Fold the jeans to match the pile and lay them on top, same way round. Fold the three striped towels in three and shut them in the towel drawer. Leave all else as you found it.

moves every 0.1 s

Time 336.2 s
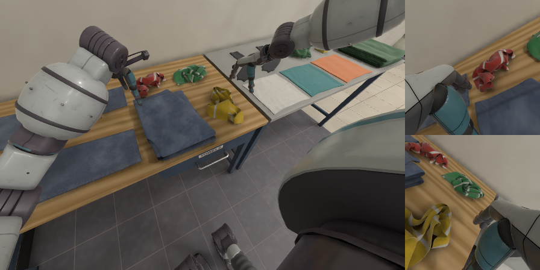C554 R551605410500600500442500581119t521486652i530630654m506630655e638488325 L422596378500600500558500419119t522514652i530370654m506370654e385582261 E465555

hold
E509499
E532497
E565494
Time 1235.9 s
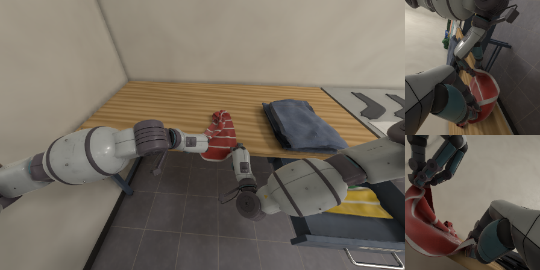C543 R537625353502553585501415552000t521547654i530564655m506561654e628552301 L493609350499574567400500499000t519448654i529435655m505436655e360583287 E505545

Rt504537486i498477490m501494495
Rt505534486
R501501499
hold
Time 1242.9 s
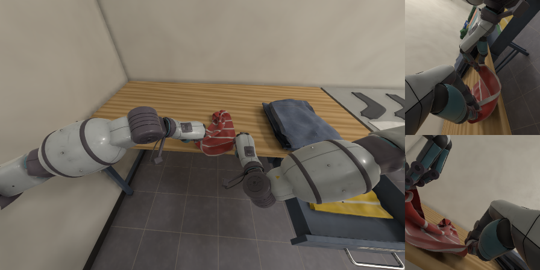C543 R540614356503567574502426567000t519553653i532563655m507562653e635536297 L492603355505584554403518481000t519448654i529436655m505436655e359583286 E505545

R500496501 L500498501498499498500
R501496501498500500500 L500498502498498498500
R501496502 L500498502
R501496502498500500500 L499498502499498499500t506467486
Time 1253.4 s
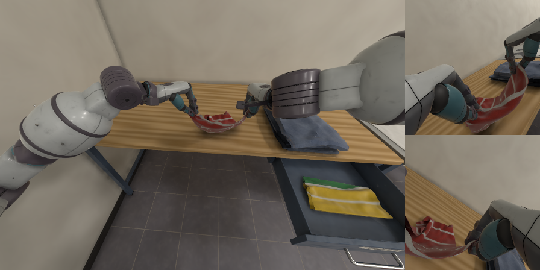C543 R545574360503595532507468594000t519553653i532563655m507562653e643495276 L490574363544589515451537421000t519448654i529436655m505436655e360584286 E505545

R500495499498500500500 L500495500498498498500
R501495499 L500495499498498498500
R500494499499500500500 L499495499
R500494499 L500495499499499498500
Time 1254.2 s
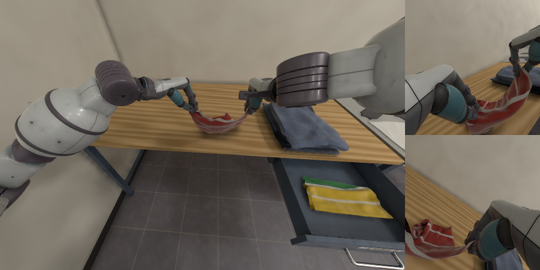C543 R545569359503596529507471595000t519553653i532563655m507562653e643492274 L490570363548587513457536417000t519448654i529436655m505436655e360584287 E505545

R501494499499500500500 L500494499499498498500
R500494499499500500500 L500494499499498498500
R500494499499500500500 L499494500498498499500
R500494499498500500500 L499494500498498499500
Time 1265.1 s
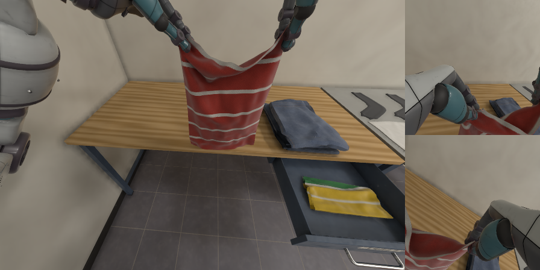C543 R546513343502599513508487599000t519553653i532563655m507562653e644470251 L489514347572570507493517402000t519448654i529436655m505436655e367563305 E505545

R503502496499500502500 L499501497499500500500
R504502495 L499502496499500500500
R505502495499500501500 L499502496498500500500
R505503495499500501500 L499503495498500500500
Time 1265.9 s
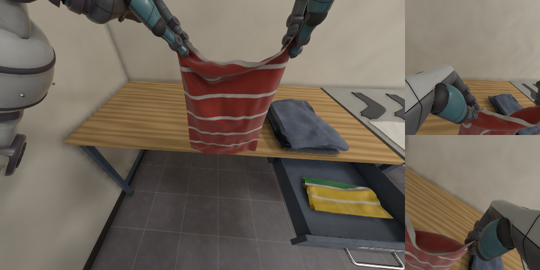C543 R549515339497599511508489599000t519553653i532563655m507562653e648474247 L488516344572570504493513401000t519448654i529436655m505436655e366564303 E505545

R504503496499499501500 L499503496
R503503496499500502500 L499503496498500501500
R503503496498500502500 L499504496
R503504497 L499503497498500500500
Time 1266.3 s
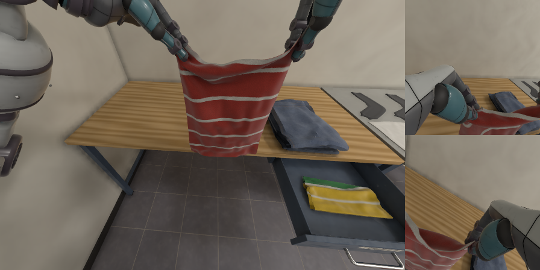C543 R551517337495599509507491599000t519553653i532563655m507562653e650477245 L488517342571570502492511401000t519448654i529436655m505436655e364563302 E505545

R503504497499500501500 L499504498
R502503498499500502500 L499503499498500500500
R502503498 L499503499
R502504499499500501500 L500503499498500500500
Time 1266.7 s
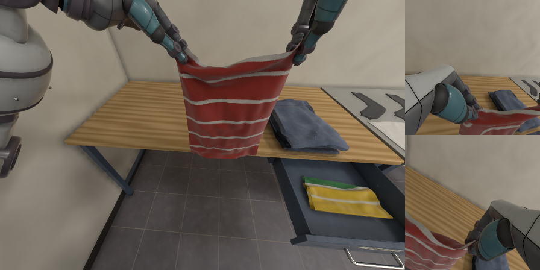C543 R552518336493599508508492599000t519553653i532563655m507562653e652479244 L488519341571570501492508401000t519448654i529436655m505436655e364564301 E505545

R501504499499500501500 L500504499
R501504500 L500504500
R500504500500500501500 L500504500
R500504500 L500505500
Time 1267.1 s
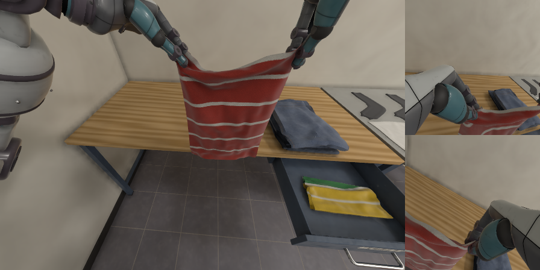C543 R552520336491599508508493599000t519553653i532563655m507562653e653480244 L488521341571570500492507401000t519448654i529436655m505436655e364564301 E505545

R500504500 L500505500
R500505500 L500505500
R500505500 L500504500
R500505500e502505502 L500505500
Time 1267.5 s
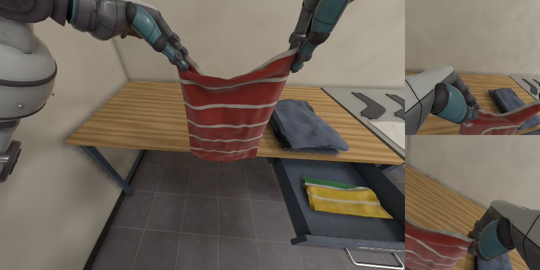C543 R552522336491599508508493599000t519553653i532563655m507562653e653481244 L488523341571570500492507401000t519448654i529436655m505436655e363566300 E505545

R500505500 L500505500
R500506500 L500506500499500501500
R500506500 L500506499
R501506500 L500506499
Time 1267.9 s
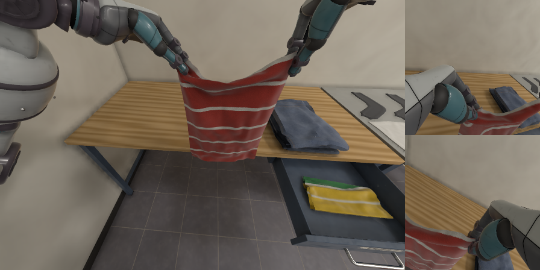C543 R552524336491599507508493599000t519553653i532563655m507562653e654482244 L488525341571571499492506401000t519448654i529436655m505436655e363567299 E505545

R500505500 L500506500
R500505500 L500506500
R500506500 L500506500
R500507500 L500506500
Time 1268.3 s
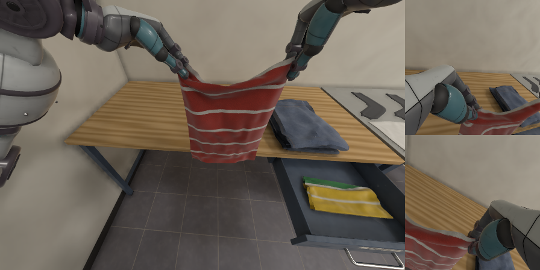C543 R552527336491599508508493599000t519553653i532563655m507562653e654483245 L488527341571571499492506401000t519448654i529436655m505436655e362568298 E505545

R500507500 L500506501
R500507500 L500506501
R500506500 L500506500
R500506500 L499507500
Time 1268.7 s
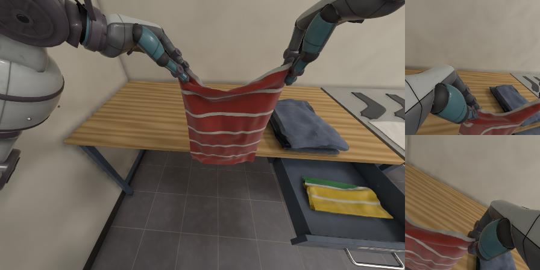C543 R552530336491599508508493599000t519553653i532563655m507562653e654484245 L488530341571571499492506401000t519448654i529436655m505436655e361570296 E505545

R500506500 L499507500
R500507500 L500507500
R500507500 L500506500
R500506501 L500506500
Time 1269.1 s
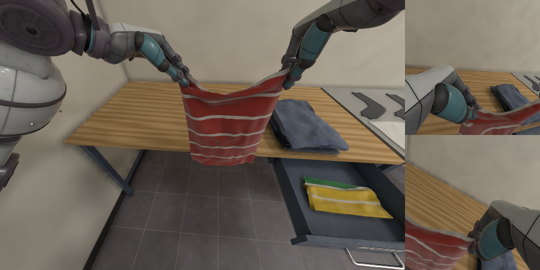C543 R552533336491599507508493599000t519553653i532563655m507562653e655484245 L488533341571571499492506400000t519448654i529436655m505436655e360571295 E505545

R500506500 L500506500
R500506500 L500507500
R500506500 L500507500
R500506500 L500506500
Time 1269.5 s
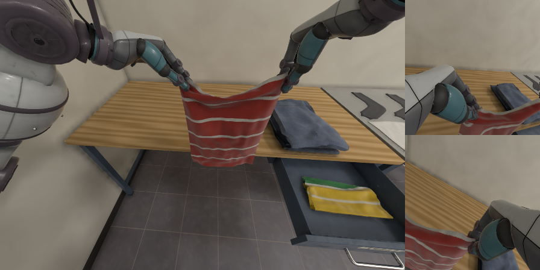C543 R552535336491599508508493599000t519553653i532563655m507562653e655485246 L488536341571571499492506401000t519448654i529436655m505436655e360573293 E505545

R500506500 L500506500
R500506501e501504503 L500506500
R500506501e501504503 L500506501
R500506500e501503502 L500506501
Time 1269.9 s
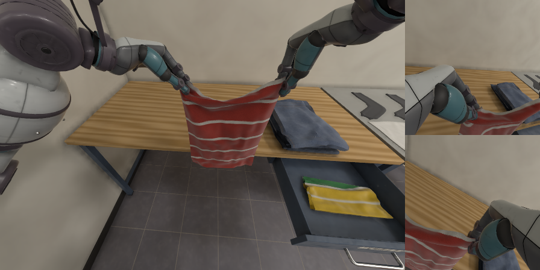C543 R552538336491599508508493599000t519553653i532563655m507562653e655487246 L488538341571571499492506400000t519448654i529436655m505436655e359574292 E505545

R500506500 L500505500
R500505500 L500505500
R500504500
hold
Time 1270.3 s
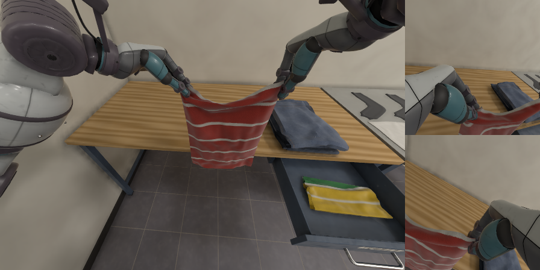C543 R552540336491599508508493599000t519553653i532563655m507562653e655487247 L488540342571571499492506401000t519448654i529436655m505436655e359576290 E505545

R500500500 L500500500
hold
hold
hold
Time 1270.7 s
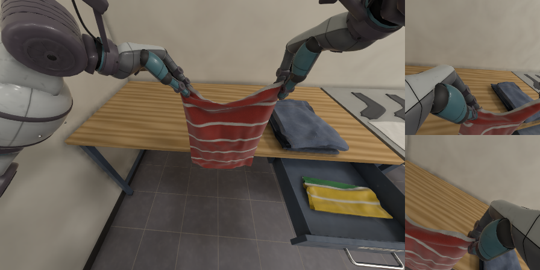C543 R552540336491599508508493599000t519553653i532563655m507562653e655487247 L488540342571571499492506401000t519448654i529436655m505436655e359576290 E505545

R500502500 L500502500
R500504500 L500504500
R500506500 L500505500
R500505500 L500505500501500499500
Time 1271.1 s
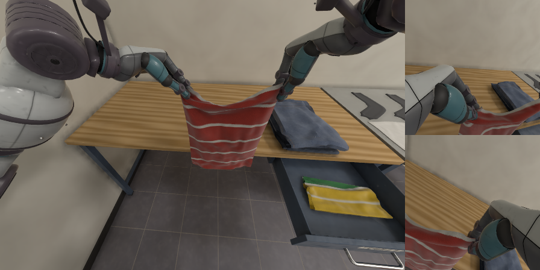C543 R552542336491599507508493599000t519553653i532563655m507562653e655488247 L488542342571571499492507401000t519448654i529436655m505436655e358576290 E505545

R500505501501500500500 L500505501
R500505501 L500505501
R500505501 L500505501
R501505501 L500505501501500500500
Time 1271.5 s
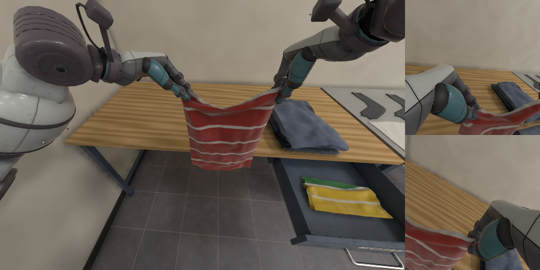C543 R552544337491599508508492599000t519553653i532563655m507562653e656488247 L488544342571570500492508401000t519448654i529436655m505436655e358578288 E505545

R500505502501500500500 L500505501
R500504502 L500505501
R500504502 L500505502
R500505501 L500505502
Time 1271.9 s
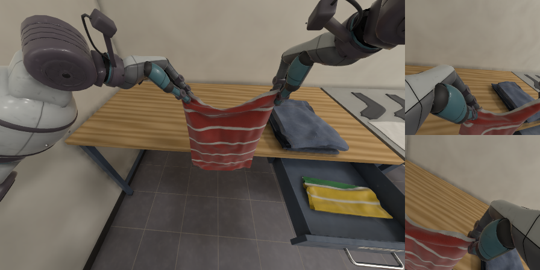C543 R552546338491599509508491599000t519553653i532563655m507562653e656489248 L488546343571570500492508401000t519448654i529436655m505436655e357579287 E505545

R500505502501500499500 L500505502501500500500
R500505502 L500505502
R500505502501500500500 L500505502
R500505502 L500505502
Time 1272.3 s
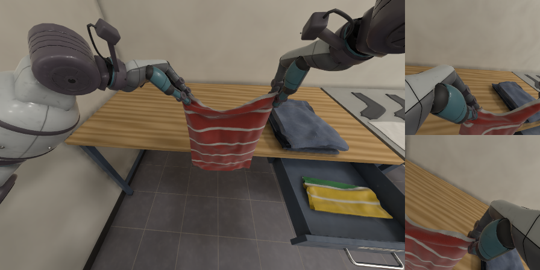C543 R552548338492599510507490599000t519553653i532563655m507562653e656490249 L488548344571570501492509401000t519448654i529436655m505436655e357580285 E505545

R501505503 L501504503501500500500
R501505503 L501504503
R500504503501500500500 L500505503
R500504503 L500505503
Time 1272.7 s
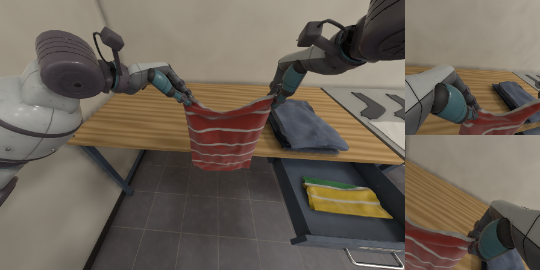C543 R552550340492599511508490599000t519553653i532563655m507562653e656490249 L488550345571570502492510401000t519448654i529436655m505436655e357582285 E505545

R500505503 L500505503
R500505503 L500505503501500500500
R500505503501500500500e501505503 L500505504
R501504504 L500504504
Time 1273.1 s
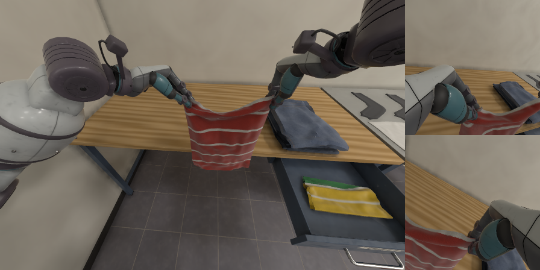C543 R552552341492599512507488599000t519553653i532563655m507562653e656491251 L488552346571570502492511401000t519448654i529436655m505436655e357583284 E505545

R501505504 L501504504
R500504504 L500504504501500500500
R500505503501500500500 L500504504
R500504504 L500504504
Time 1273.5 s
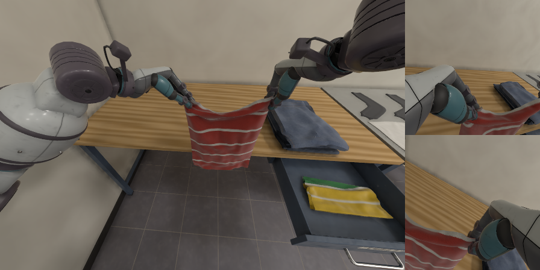C543 R552554343492599513507488599000t519553653i532563655m507562653e656492252 L488554348571570503492512401000t519448654i529436655m505436655e358584283 E505545

R501504504 L501505504
R501505504 L501505504501500500500
R500505504501500500500 L500505504
R500504505 L500504504
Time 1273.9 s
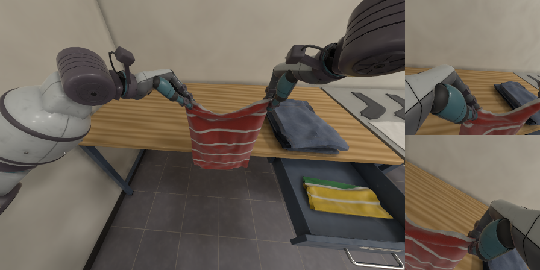C543 R553556345492599514507487599000t519553653i532563655m507562653e655493253 L488556350571570503492513401000t519448654i529436655m505436655e358585283 E505545

R500504505 L500504504
R500504504 L500504505
R501504504501500500500 L500505505501499500500
R501504505 L501505504
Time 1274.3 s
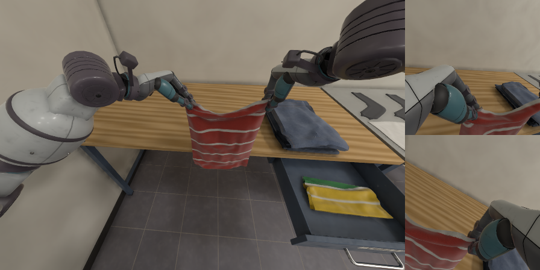C543 R553557346492599514507486599000t519553653i532563655m507562653e655493254 L488558352571570504492513401000t519448654i529436655m505436655e358586282 E505545

R501505505 L501504504
R500505504501500500500 L500504505
R500504504 L500504505501500499500
R500504505 L501504504
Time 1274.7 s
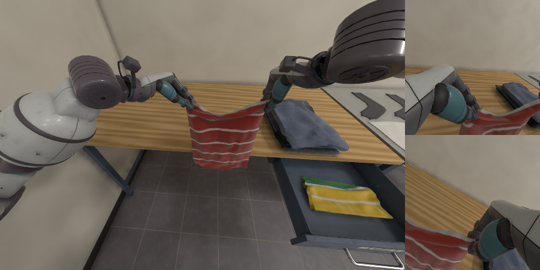C543 R553559348492598515507485599000t519553653i532563655m507562653e655494255 L489560354572570505492514401000t519448654i529436655m505436655e359588282 E505545

R500504505 L501504504501500500500
R501504505501500500500 L500504505
R501504505 L500504505
R501504505 L500504505
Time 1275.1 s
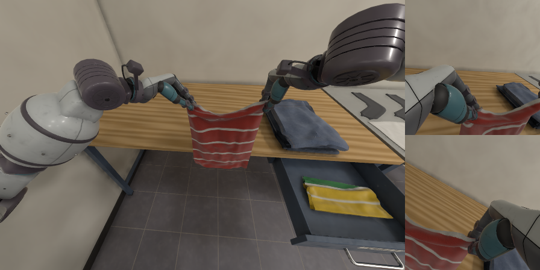C543 R553561351492598516507484599000t519553653i532563655m507562653e655494256 L489562356572570505492515401000t519448654i529436655m505436655e359589282 E505545

R500504504 L501504505501500500500
R500504505501500500500 L500504505
R500504505 L500504505
R501504505 L500504505
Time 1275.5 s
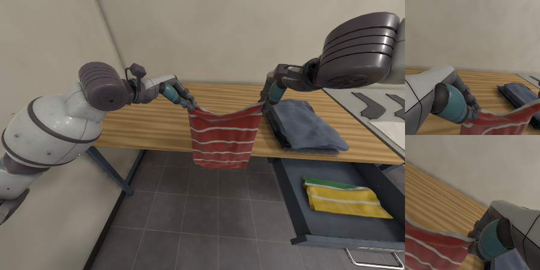C543 R553563353492598517507484598000t519553653i532563655m507562653e654495258 L489563358571570506492516402000t518448654i529436655m505436655e360590282 E505545

R501504505501500500500 L501504505501500500500
R500504505 L500505505
R500504505e498504505 L500505505
R500504504e499504504 L500504505
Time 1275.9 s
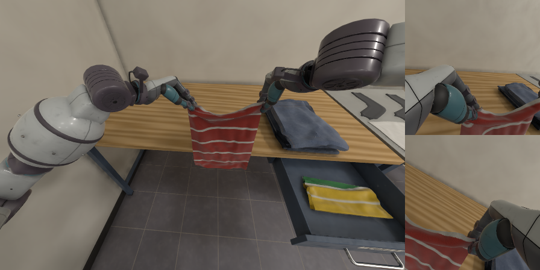C543 R553565355492598518507483598000t519553653i532563655m507562653e654496259 L489565360571570506492517402000t518448654i529436655m505436655e360591282 E505545

Re500503502
R500500501501500500500
hold
hold
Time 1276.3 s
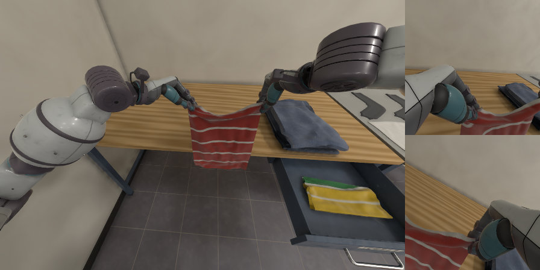C543 R553565356492598518507482598000t519553653i532563655m507562653e654497260 L489565361571570506492517402000t518448654i529436655m505436655e361591282 E505545

hold
R500502502 L500502502501500500500
R501503504 L501504504
R501504505 L501504505
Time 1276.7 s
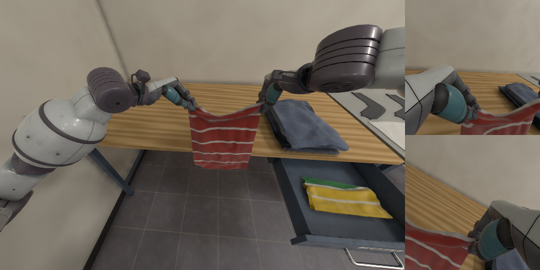C543 R554566357492598518507482598000t519553653i532563655m507562653e654497260 L489567362571570507492518402000t518448654i529436655m505436655e361592281 E505545

R501504505501501500500 L500503506
R500504505 L500504505501500499500
R500504505501500500500 L500504505
R501503505 L500504505
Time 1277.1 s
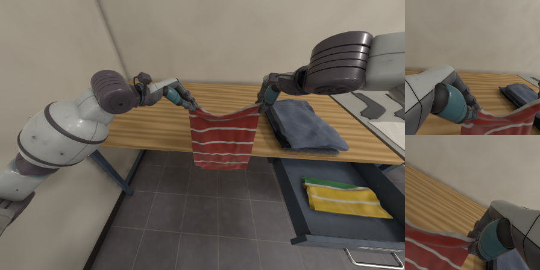C543 R554568359492598520508481598000t519553653i532563655m507562653e653497262 L489568364572569507492519402000t518448654i529436655m505436655e362593281 E505545

R501503505 L501503504
R501504504501500500500 L501504504501500500500
R500504504 L500504505
R500504504 L500504505
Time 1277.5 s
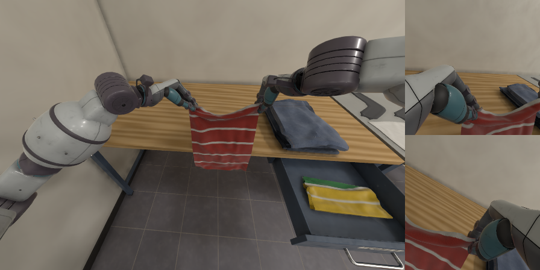C543 R554569361492598520508480598000t519553653i532563655m507562653e653498263 L490570366572569508492520402000t518448654i529436655m505436655e362594281 E505545

R500504505 L500504504
R500504505501500500500 L500504504
R501504504 L500503505501500500500
R501503504 L501503504
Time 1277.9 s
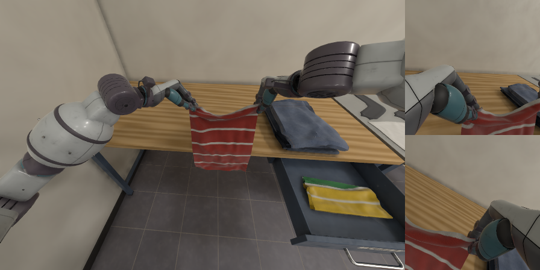C543 R554571362492597521507480598000t519553653i532563655m507562653e652499264 L490571368572569508492520402000t518448654i529436655m505436655e363595281 E505545

R501503504 L501504504
R500503504 L500504504
R500504504 L500504505
R500504505501500499500 L500503505
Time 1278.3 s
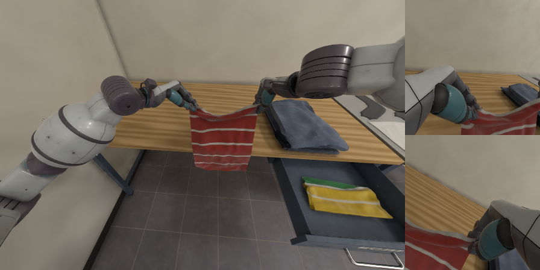C543 R554573364492597521507479598000t519553653i532563655m507562653e652499265 L490573370572569508492520402000t518448654i529436655m505436655e364596281 E505545

R500504505 L500503504501499500500
R500504504 L500504504e499499500
R501503504 L501504504e500499501
R501503504 L501503504
